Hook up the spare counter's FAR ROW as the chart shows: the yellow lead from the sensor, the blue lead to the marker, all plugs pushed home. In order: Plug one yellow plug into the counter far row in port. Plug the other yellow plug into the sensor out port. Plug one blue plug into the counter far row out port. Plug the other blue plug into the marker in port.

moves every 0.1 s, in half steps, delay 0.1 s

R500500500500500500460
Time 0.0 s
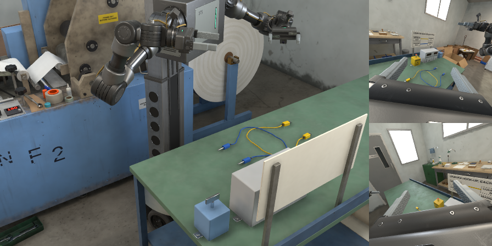C531 R527606550599507487487496401110e431655567 L612646667480507402402504520110e620665792

R504504502500500500460
R512512506501498502460
R532532515501492504460
R555556525502488509460
R576576535501484512472
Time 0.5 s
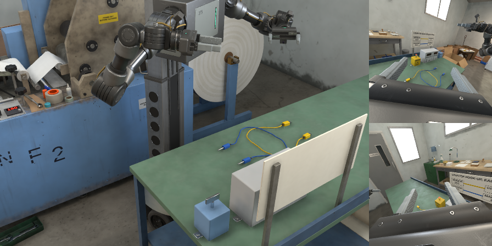C531 R532610552599509490491496401070e431655567 L612646667480507402402504520110e620665792

R588588541501480512500
R593596544500478513500
R592598543500478513500
R592598543501478514500
R593598544501478514500e560506473
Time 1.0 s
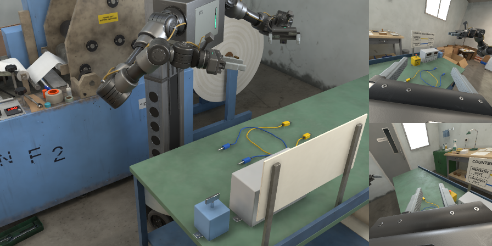C531 R554633563598520508508497400042e436656564 L612646667480507402402504520110e620665792

R592596543498480514500e581526477
R592596543497480512500e596544486
R593598544498478514500e606550493
R593598544498478514500e611550499
R593598544497478515500e612546507
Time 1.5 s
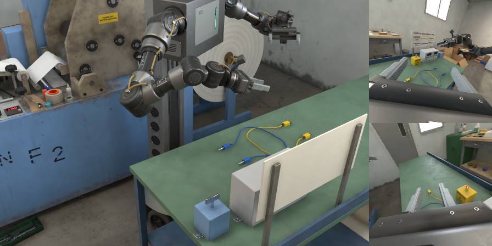C531 R577658574591532525527498404042e457663560 L612646667480507402402504520110e621665792

R593598544495478514500
R592596543495480514500
R592598543495480514500
R592598543495480514500
R590598541494480512500
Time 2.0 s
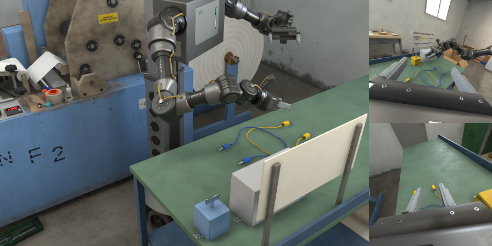C531 R601682585581543540545499411042e485673563 L612646667480507402402504520110e620665792

R588598541494482512500
R585598540493484511500
R575590538495486509500
R567582534495488507500
R553562525497492505500
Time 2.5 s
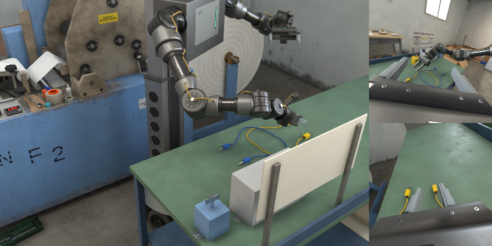C531 R622707595570552550558500419042e511674571 L612646667480507402402504520110e620665792

R538548519497496502500
R523530510497498502500
R511516504
R506504501
R501502502500500500500
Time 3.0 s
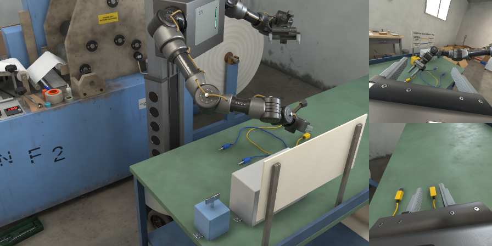C531 R629716598567554551561500421042e523672576 L612646667480507402402504520110e620665792

hold
hold
R505518503
R512536509
R517550515
R518550514
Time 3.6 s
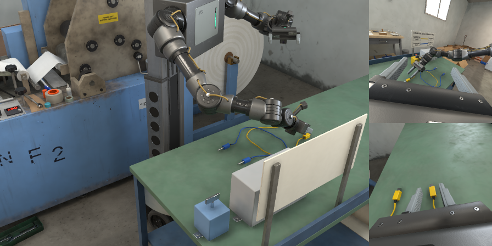C531 R630719599567554551561500421042e525672578 L612646667480507402402504520110e620665792

R511540511
R508522504
hold
hold
hold
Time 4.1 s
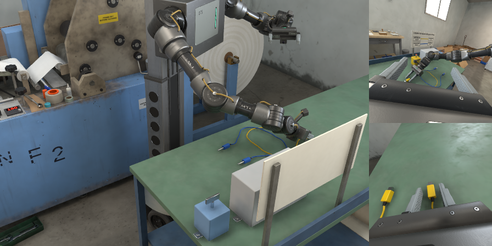C531 R633727601567554551561500421042e529673583 L612646667480507402402504520110e620665792

R500500500500500500460
R500500500500500500460
R500500500500500500460
R499500498500500500472
hold
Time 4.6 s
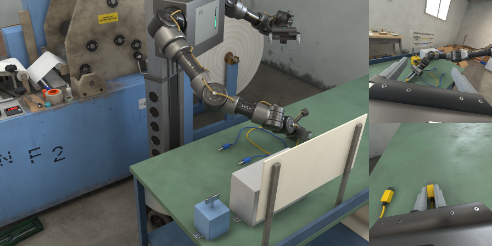C531 R633727601567554551561500421017e529673583 L612646667480507402402504520110e620665792

hold
R497494500
R493486495500502500500
R481468482500510500500
R462446464500520500500
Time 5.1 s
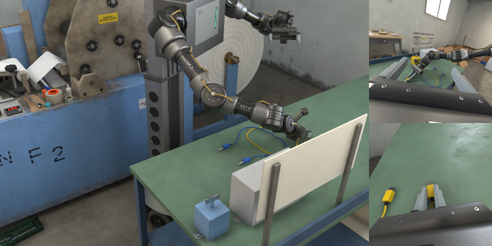C531 R632726600567554550560500420017e528673582 L612646667480507402402504520110e620665792

R438436444500530500500
R419442426502540499500
R409460416502548499500
R407476413502552499500
R405486411502552499500
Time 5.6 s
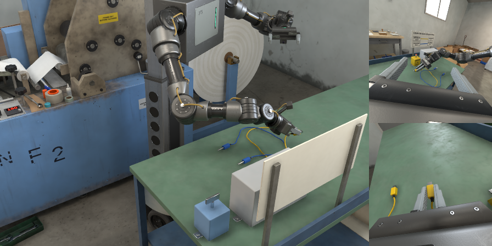C531 R612712581581554522526500404017e494681571 L612646667480507402402504520110e620665792

R404492410500552500500
R400496408500554500500
R401498410500554500500
R399500409500556500500
R399502409500556500500
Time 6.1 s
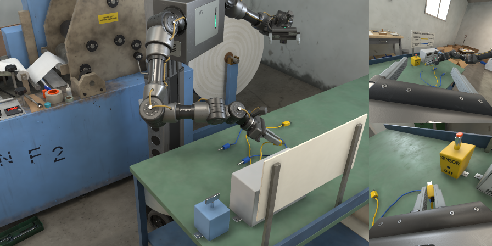C531 R590711561583554488485500401017e471682570 L612646667480507402402504520110e620665792

R397506410500554500500e418498518
R397508410500554500500
R399510409500554500500
R399512406498554501500
R406518406498552501500
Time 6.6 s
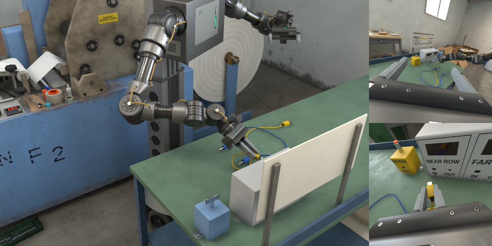C531 R564712538569554452442501418017e451680573 L612646667480507402402504520110e620665792

R420522408498548501500
R443524418498538501500
R467524432498526501500
R488520449500516500500
R500514464500510500500
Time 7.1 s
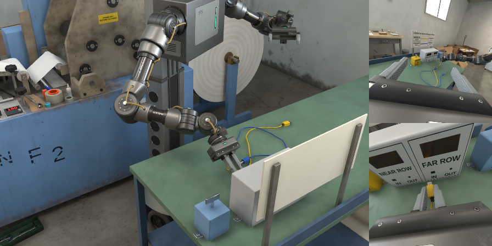C531 R549717517549554431418500442017e447681576 L612646667480507402402504520110e620665792

R506506478
R508502484e514508502
R507500489
R507500492
R505500493
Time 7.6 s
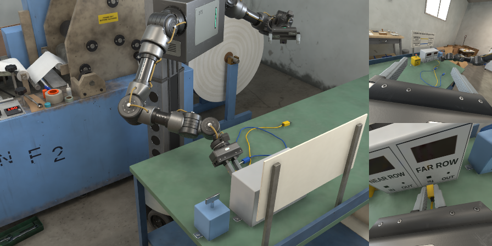C531 R550718513547554430417500444017e450682576 L612646667480507402402504520110e620665792

R502500496
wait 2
R500500500
R502500499
R505500493
R509500488
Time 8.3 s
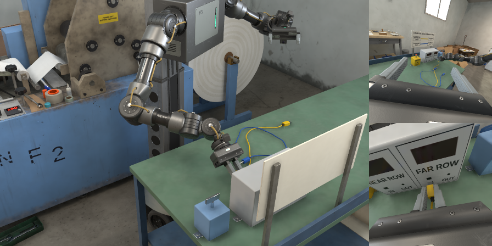C531 R551718512547554430417500444017e451682575 L612646667480507402402504520110e620665792

R510500487
R509500488
R507500489
R505498491
hold
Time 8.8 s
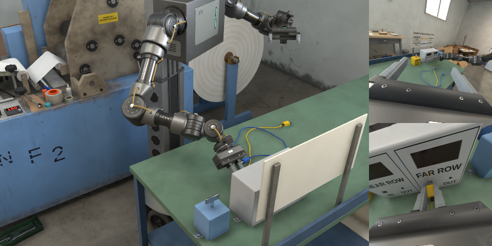C531 R553718509547554430417500444017e454683575 L612646667480507402402504520110e620665792

R503500498
hold
hold
R505500491500498500500
R509500485
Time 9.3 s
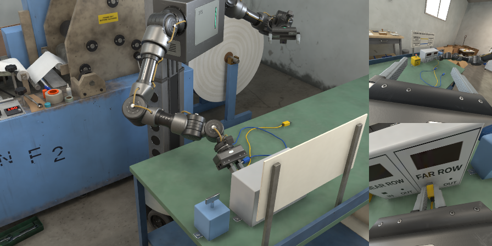C531 R553718508547554430417500444017e455683574 L612646667480507402402504520110e620665792

R512500483
R510500484
R512500483
R509500485
R507500487
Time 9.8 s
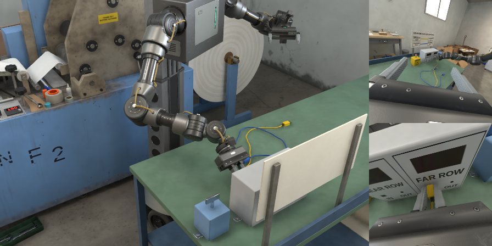C531 R554718506547555431418500443017e457682574 L612646667480507402402504520110e620665792

hold
hold
R504500492
R500500497
R498500501
R498500504
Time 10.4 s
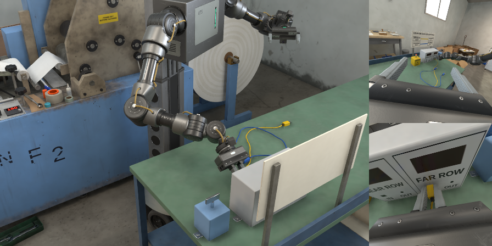C531 R554718507547555431418500443017e456682574 L612646667480507402402504520110e620665792

hold
hold
R501500504500500500525
hold
hold
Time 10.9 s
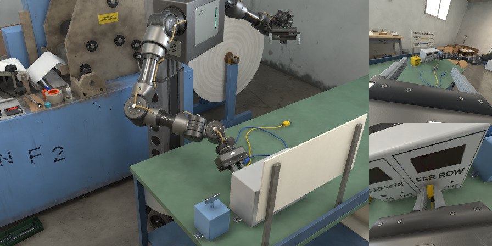C531 R554718507547554430417500444018e456682574 L612646667480507402402504520110e620665792

R497498500
R497498500
R497492505
R492482516
R489462541500494500500
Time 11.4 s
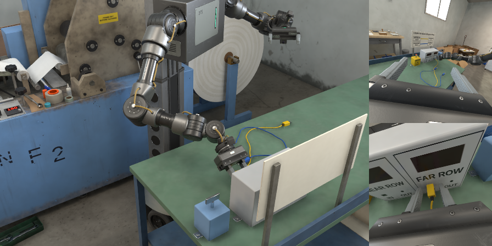C531 R554718507547554431417500444042e455682574 L612646667480507402402504520110e620665792

R493446569500486500500e460486501
R515448597500474500500
R540464616501464502500
R560482623501458502500
R569494621501454502500
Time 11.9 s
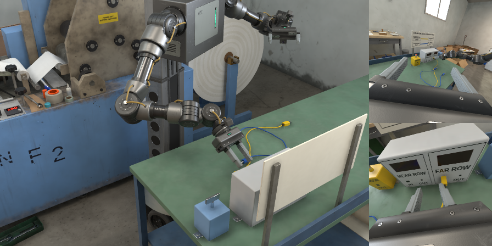C531 R556707526558554439428500431042e448679574 L612646667480507402402504520110e621665792

R575502622503452500500
R574502620503452500500
R572502621501452502500e545520503
R573502623501450502500
R573502623501450502500
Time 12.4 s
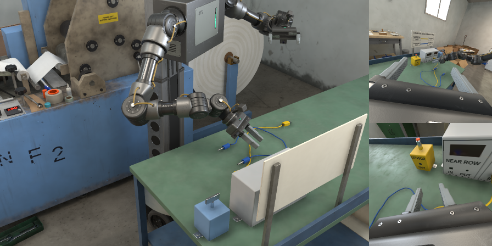C531 R573707556576556466459500409042e456682573 L612646667480507402402504520110e621665792

R570502623501450502500
R569502621501452502500
R569502624503452500500
R569504624503452500500
R568508619500452500500
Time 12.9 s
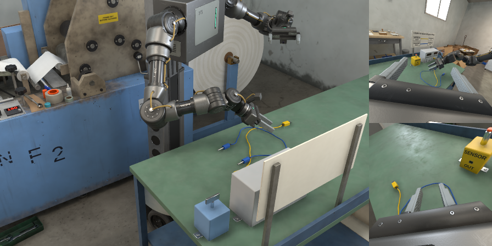C531 R591707587582557500500500400042e473686574 L612646667480507402402504520110e620665792

R567514615500456500500
R565520612501458502500e593516531
R556526598501466502500
R548530581500472500500
R537528560498480501500
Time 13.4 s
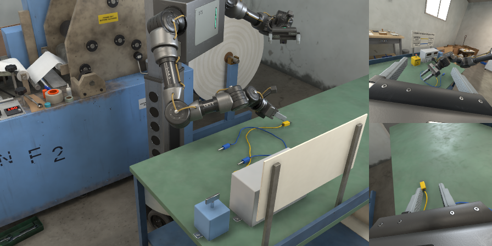C531 R607712615576557530536500407042e496690580 L612646667480507402402504520110e620665792

R525520539498488501500
R514512522500494500500
R506508511
hold
hold
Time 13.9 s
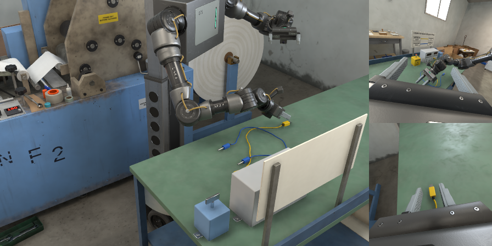C531 R613716625573557537546500411042e504691585 L612646667480507402402504520110e620665792

R500500500
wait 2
R505516503500498500500
R511534507
R515548509500498500500
R516548508
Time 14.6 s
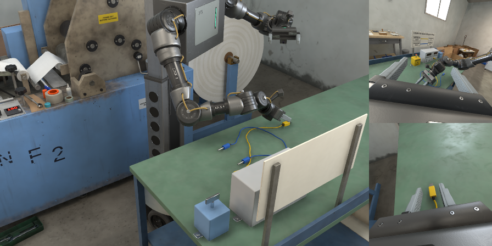C531 R615721626572557538547500412042e504692586 L612646667480507402402504520110e620665792

R512536506
R505520503
R501508502
hold
hold
